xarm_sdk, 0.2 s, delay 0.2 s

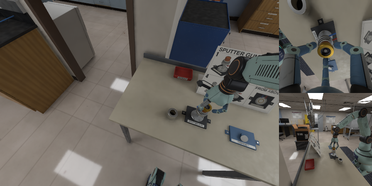R 433 107 135, 1 0 -100, 81 -59 1, 54, tips 0 -35 147, 30 17 146, -30 18 146. Base. Camera 34 249 638, 47 30 -83, 54 -84 0
arm.set_servo_cartesian([433.2, 107.3, 135.5, 179.7, -0.3, 54.1])
arm.set_gripper_position(326)
arm.move_thumb(0.0, -35.5, 146.7)
arm.move_index(30.4, 17.3, 146.1)
arm.move_middle(-30.2, 18.0, 146.2)
base.move(0.0, 0.0, 0.0)

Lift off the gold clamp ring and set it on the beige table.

arm.set_servo_cartesian([433.1, 107.4, 135.6, 180.2, -0.2, -0.2])
arm.set_gripper_position(324)
arm.move_index(29.7, 16.9, 146.0)
arm.move_middle(-30.4, 18.1, 146.2)
base.move(-0.1, -0.2, 0.0)
